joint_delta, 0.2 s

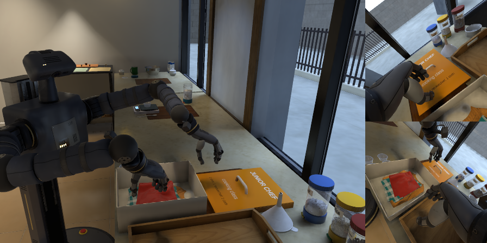R joints 100 36 -86 67 123 -79 -31, 598 -150 202, -21 6 -97, 39 92 -3, 62, tips 15 8 125, 21 85 125, 4 85 125, -13 86 122, -28 89 109. L joints 109 30 -108 82 67 -70 89, 695 172 165, 14 -10 -99, -88 -48 -7, 41, tips 15 -19 124, 21 -75 125, 4 -75 125, -13 -76 122, -28 -77 109. Torso joints 559. Base. Camera 1010 -778 707, -39 85 -35, 91 42 1

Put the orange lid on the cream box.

R501552504528511481473506t500496500i500504500m500504500r500505500l500503500 L485474490423487513478501t500500500i500501500m500500500r500500500l500500500 B500500500
